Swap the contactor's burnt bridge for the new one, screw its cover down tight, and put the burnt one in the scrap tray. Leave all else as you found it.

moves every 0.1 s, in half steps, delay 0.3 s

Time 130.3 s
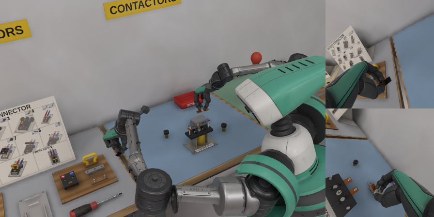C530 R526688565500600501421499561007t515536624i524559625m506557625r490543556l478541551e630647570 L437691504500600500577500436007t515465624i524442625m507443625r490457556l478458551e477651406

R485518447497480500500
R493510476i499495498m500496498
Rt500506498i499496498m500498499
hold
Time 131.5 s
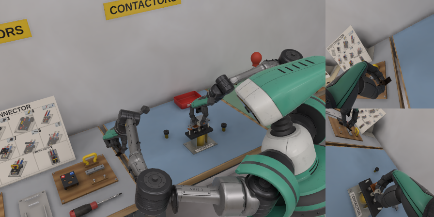C530 R520691544497600501414497551008t515536624i523559625m506558625r490543556l478541551e620641570 L437691504500600500577500436008t515465624i524442625m507443625r490457556l478458551e477651406

R501518499
R500516500
R500508500
hold
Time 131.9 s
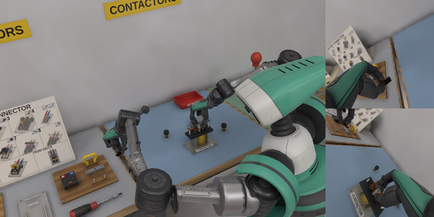C530 R521695544497600501415497553008t515536624i523559625m506558625r490543556l478541551e619642570 L437691504500600500577500436008t515465624i524442625m507443625r490457556l478458551e477651406

Rt501507498i499495499m500496499
Rt501508498
Rt501509497i499494498m500495498
Rt501505499i500497499m500498499
Rt500500499i500501500m500501500
Rt500499500
Rt500498500i500502500m500502500
Rt500498500i500502500m500502500
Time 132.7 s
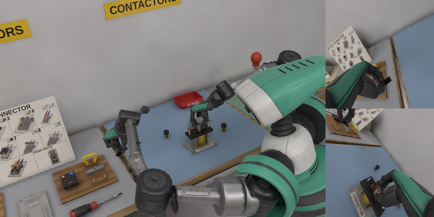C530 R520696544496600501415497553008t515536624i524559625m506558625r490543556l478541551e619643571 L437691504500600500577500436008t515465624i524442625m507443625r490457556l478458551e477651406

Rt500497500i500503500m500503500
Rt500494500i500507500m500507500r500500503l500500502
Ri500508500r500499504l500499503
Ri500507500r500498507l501498506
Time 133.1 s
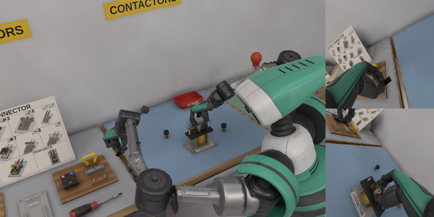C530 R520696544497600501415497553012t515533624i523561625m506561625r490543556l478541551e619643571 L437691504500600500577500436008t515465624i524442625m507443625r490457556l478458551e477651406

Rt500498500
Rm501500500r500500503l500500503 Lt503489497
Ri501503501r500500502l500500502
R500484500500502500500t500493501i501511501m500506500r500500502
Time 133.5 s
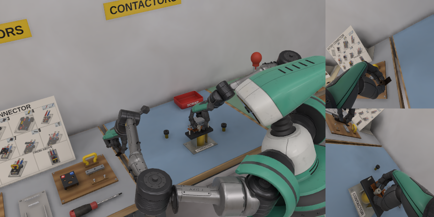C530 R521697543497600501415497552024t515528624i523566624m506567625r490541562l478540556e619643571 L437691504500600500577500436008t515465624i524442625m507443625r490457556l478458551e477651406

R500460500t500487500i501518500m500512500
R501440516501508499500t501485500i500517500m500515500r500500502l501500501e507478493
R504434547501516499500i500507500m500510500e511480492
R506444578499524499500t500495500i499500500e518494496
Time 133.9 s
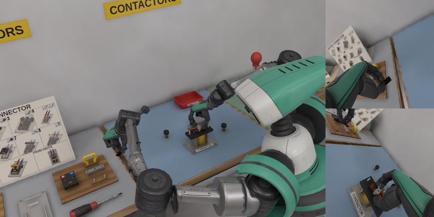C530 R521695544497600501415497553034t514524624i524574625m506570625r490541565l478539558e619643571 L437691504500600500577500436008t516466625i524442625m507444625r490457556l478458551e477651406

R509470603499528499500i500497500e520508500
R508490615499528499500i500498500e518512502
R510498619500528497500
R508512612500528500500
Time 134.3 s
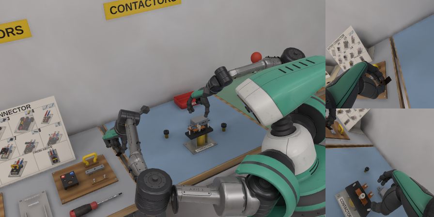C530 R521683554497600501422498563057t515511624i524584625m506583625r490541566l479539559e621640569 L437691504500600500577500436008t516466625i524442625m507444625r490457556l478458551e477651406

R509536603501528499500
R505566579501528499500
R501592547500528500500
R500600517500524500500e482516507
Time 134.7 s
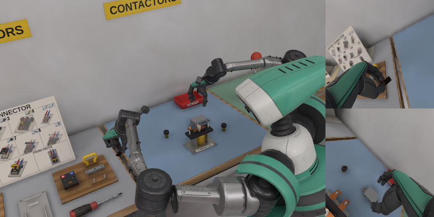C530 R523684577499600500436499577057t515511624i524583625m506583625r490541566l479539559e624643570 L437691504500600500577500436008t516466625i524442625m507444625r490457556l478458551e477651406

R500586503500518500500
R500556497500512500500 Lt501489497
hold
R500506500
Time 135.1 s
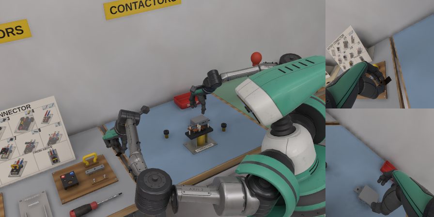C530 R523702586500600500450500587057t515511624i524583625m506583625r490541566l479539559e622647572 L437691504500600500577500436008t516466625i524442625m507444625r490457556l478458551e477651406

hold
hold
R501518499
R501538499t500503500i500497500m500497500
R501546499t500506500i500495500m500492500
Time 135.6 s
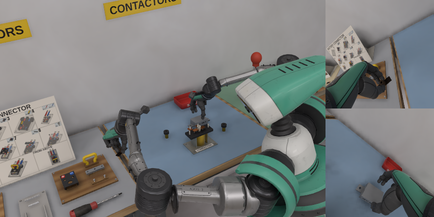C530 R523707586500600500454500589057t515511624i524583625m506583625r490541566l479539559e620648572 L437691504500600500577500436008t516466625i524442625m507444625r490457556l478458551e477651406

R500536500t500505500i500495500m500494500
R500518500t500505500i500495500m500495500
R501506499t500499500i500495500m500496500
Rt500499500i500499500m500499500
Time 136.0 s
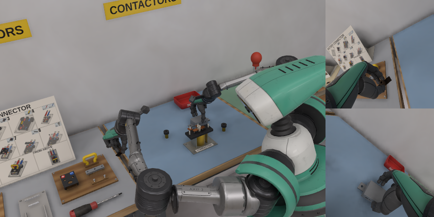C530 R524713586500600500454500589051t515513624i524580625m506579625r490541566l479539559e619650573 L437691504500600500577500436008t516466625i524442625m507444625r490457556l478458551e477651406

Rt501506500i500499500m500498500r500500499
R500500500t501513499i500498500m500497499r500500497l500500497
R500490500t501516498i499494499m500495498 Lt500488497m500505498
R500476500m500494498r500500497
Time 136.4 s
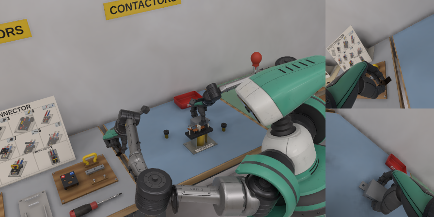C530 R524715586500600500454500589046t515514624i524575625m506575625r490541566l479539559e619651573 L437691504500600500577500436008t516466625i524442625m507444625r490457556l478458551e477651406

R500448500t501514498i499491499m500491498r500500497l501500498
R501418499r500500497l501501498e510474493
R501392496r500500497l500501498e507464490
R500382486t500515497m500493498r500500497l500500498
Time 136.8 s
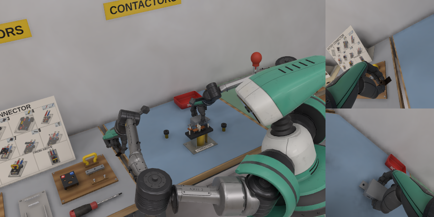C530 R524714586500600500454500589044t515517624i524576625m506576625r490541563l479540557e619650573 L437691504500600500577500436008t515465625i524442625m507443626r490457556l478458551e477651406

R498398460l500500498
R494428425r500501497l500501498
R490460398 Lt502489496m499506497
R490482384500498500500e465464487
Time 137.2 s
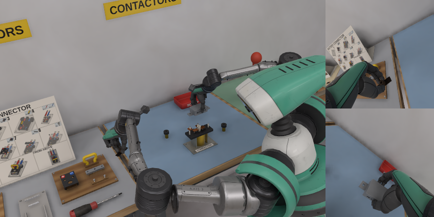C530 R524695585499600500454500589043t515517625i524575626m507575625r490541560l479540554e621644571 L437691504500600500577500436008t514465625i524442625m507443626r490457556l478458551e477651406

R489496380t502515498r499501499l500501499
R490502378
R490510395499498499500
R494524422
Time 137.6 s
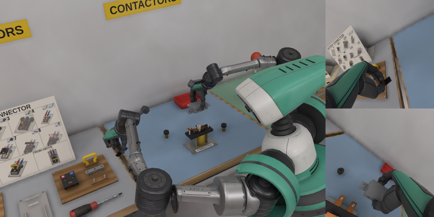C530 R522685567499600500453499588043t514517624i524575626m507575625r490541557l479541552e616638569 L437691504500600500577500436007t514465624i524442625m507443626r490457556l478458551e477651406

R496526453
hold
hold
hold
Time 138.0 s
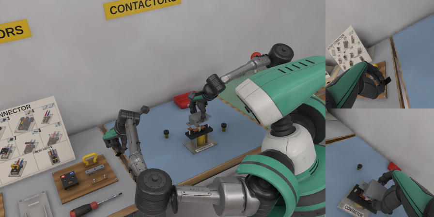C530 R520687546500600501452499588043t515517624i524575626m507575625r490542556l478542551e607633566 L437691504500600500577500436007t514465624i524442625m507443626r490457556l478458551e477651406

hold
R501504501499500501500 Lt503489497
R503512500500500503500
R503516500
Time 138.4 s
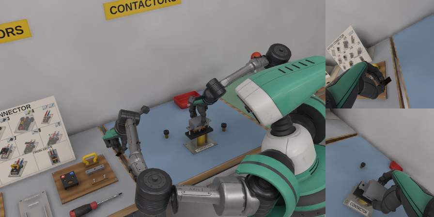C530 R520689544500600500452500588043t515517624i524575626m507575625r490542556l478542551e605633566 L437691504500600500577500436007t514465624i524442625m507443626r490457556l478458551e477651406

R503516500
R500518500
R500522500e499502501
R500524500e500502503
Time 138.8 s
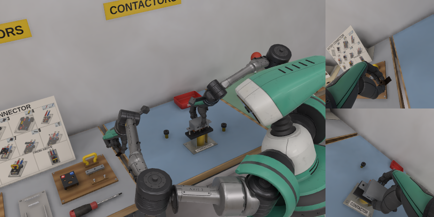C530 R520691544499600500452499588043t515517624i524575626m507575625r490542556l478542551e605634567 L437691504500600500577500436008t515466625i524442625m507444625r490457556l478458551e477651406

R500520500e500502503
R500512500
hold
R501500499
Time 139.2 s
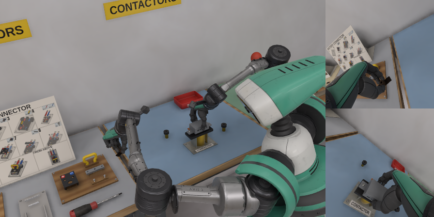C530 R520695544499600500452499588043t515517624i524575626m507575625r490542556l478542551e605634567 L437691504500600500577500436008t515466625i524442625m507444625r490457556l478458551e477651406

hold
hold
Rt500508499i500496499m500497499
Rt501500500i500499500m500499500
R500498500t500499500i500501500m500501500
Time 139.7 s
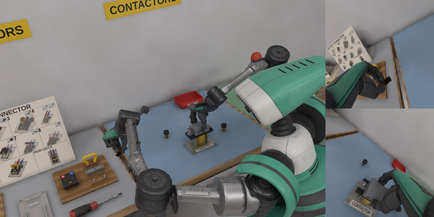C530 R520697544499600500452499588043t515517624i524575626m507575625r490542556l478542551e604635567 L437691504500600500577500436008t515466625i524442625m507444625r490457556l478458551e477651406

Rt500499500i500502500m500502500
Rt500499500i500503500m500502500
Rt500498500i500503500m500503500
Rt500495500i500506500m500506500r500500503l501498502
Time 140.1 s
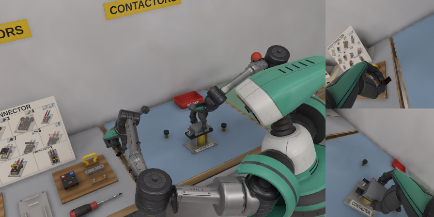C530 R520697544499600500452499588046t515515624i524576626m507576625r490542556l478542551e604635567 L437691504500600500577500436008t515466625i524442625m507444625r490457556l478458551e477651406

Rt500496500r500499504l500499503
Rt500498500i500503500r501497504l501498505
Rr500499505l500499504
Rr500500504l500500503
Rr500501503l500500502
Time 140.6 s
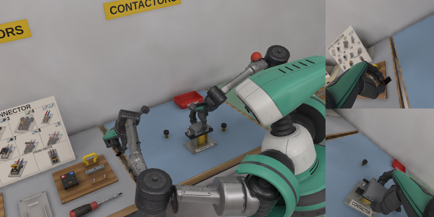C530 R520697544499600500452499588057t515511624i524582626m507582625r490542559l478541553e604635567 L437691504500600500577500436008t515466625i524442625m507444625r490457556l478458551e477651406

R500486500r500500502l500500502
R501462499r500500502
R483446508500492500500t500506500i500495500m499494500l501499501
R450446521500480500500t500511500i500489500m499489500l501499501
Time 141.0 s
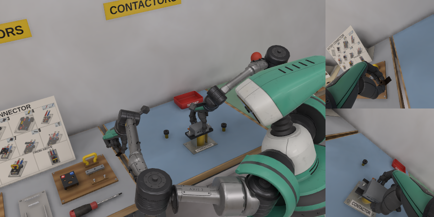C530 R520697544499600500452499588058t515510624i524583626m507583625r490540564l478540558e604635567 L437691504500600500577500436008t515466625i524442625m507444625r490457556l478458551e477651406

R419468534500468500500t500512500i500489500m500489500
R400492544500464500500t500504500i500498500m500499500e460508497 Lt501488497
R393512548500464500500t500499500i500498500m500499500e451512495
R393518548501466501500t500499500
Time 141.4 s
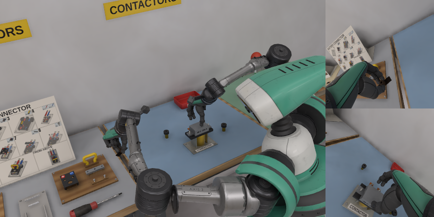C530 R516688546499600500447499585047t515516625i524578626m506577625r490540566l479539559e605633566 L437690504500600500577500436008t515466625i524442625m507444625r490457556l478458551e477651406

R403534544501466501500t500505499i499495499m500496499r500500499l500500499
R416556537501466501500t500502500i500498500m500498500r500500501l500501500
R440572528501468501500t500503500i500498500r499500500
R467574515501474501500t500508498i500496499m500497499r500500498l500500499
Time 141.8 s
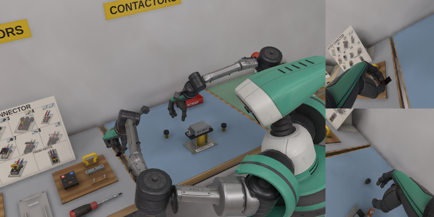C530 R496689555500600499428500570038t515520625i524572626m506573625r490540566l479539560e595635565 L437691504500600500577500436008t515465625i524442625m506444625r490457556l478458551e477651406

R489554506501484501500t500501500i500501500m500499500r500499500l500499500
R499528501i500502500r500500501
Rt500496501m500501501
hold
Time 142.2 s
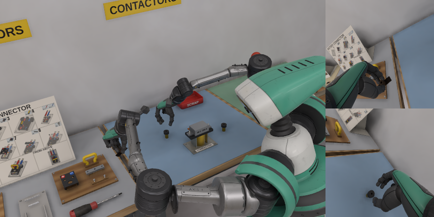C530 R483699560501600500416501555032t515523624i524569625m506571625r490540566l479540559e587643566 L437691504500600500577500436008t515465625i524442625m506444625r490457556l478458551e477651406

hold
R501518499
R501536499500498500500t500503500i500498500m500497500
R501542499t500505500i500492500m500495500
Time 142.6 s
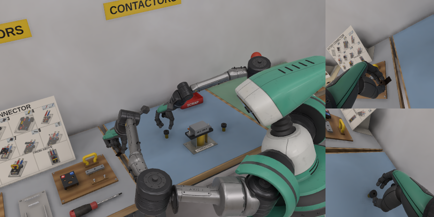C530 R483704561500600500414500551032t515523624i524570625m506570625r490540566l478539559e587645566 L437691504500600500577500436008t515465625i524442625m506444625r490457556l478458551e477651406

R503532500t500505500i500496500m500495500
R501518499t500505500i500495500m500495500
Rt500504500i500496500m500495500
Rt500502499i500499500m500498499
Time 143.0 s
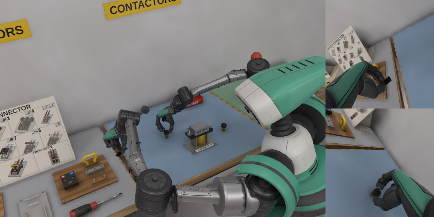C530 R483711561500600500413500550024t515527624i524566625m506567625r490540566l478539559e587647567 L437691504500600500577500436008t515465625i524442625m506444625r490457556l478458551e477651406

Rt500508498i499498499m500497498r500500498l501501498
Rt501514496i499496498m500495497r500500497
R500490500t501514496i499495498m500494497r500500497l501500497
R500472500t501514496i499494498m500493497r500500497l501500497
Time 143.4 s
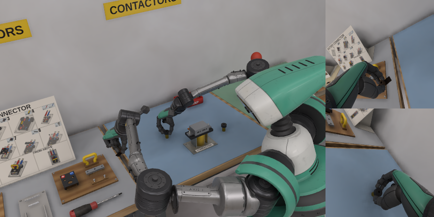C530 R483712561500600500413500550021t515528624i524564625m506564626r490540566l478539559e586648567 L437691504500600500577500436008t515465625i524442625m506444625r490457556l478458551e477651406

R500442500500494500500r500500497e511476497
R503410500500484500500t500510497i499495499m500493498r500500497l500500498e516470499
R511392492500478500500t500508498i500496499m500494498r500500497l500500498e527468499
R529388478500474500500l500500498e538468502
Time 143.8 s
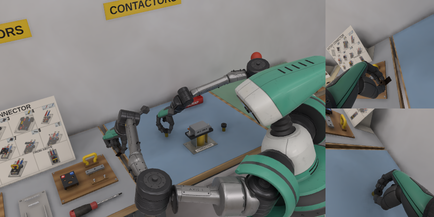C530 R483709561500600500413500550019t516530624i523563625m506564625r490540562l479539556e587647567 L437691504500600500577500436008t515465625i524442625m506444625r490457556l478458551e477651406

R551410455500474500500t500509498r500501497l500501498e551474506
R573438437500474500500e566482511
R587468426500474500500t500511497i499496499l500501499e568494512
R593482421500474500500t501513497i499495499m499493498r500501499l500501499e573500512
